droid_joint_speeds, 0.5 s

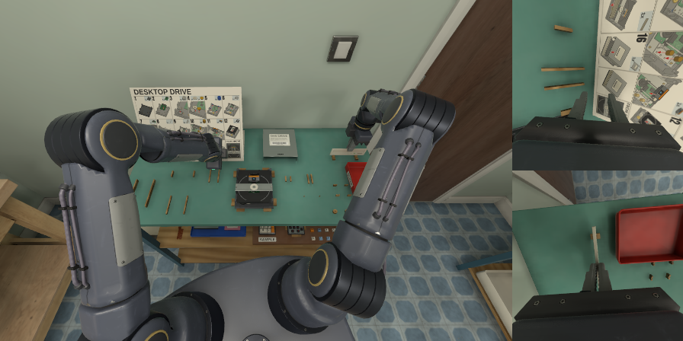R joints 30 45 -9 62 -11 61 -107, 503 -544 74, 0 0 -100, -97 25 -1, 4. L joints -25 55 -4 91 -67 19 -26, 593 -13 71, 51 -14 -85, 82 -22 53, 38. Torso joints 538. Base. Head -15 54. Camera 44 -21 722, 56 -15 -82, -26 -97 0

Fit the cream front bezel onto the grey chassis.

[-0.23, -0.30, -0.03, 0.49, -0.08, -0.12, 0.23, 1.00, 0.00, 0.00, 0.00, 0.00, 0.00, 0.00, 0.00, 0.66, 0.000, 0.000, 0.000, 0.000, 0.00, 0.00]
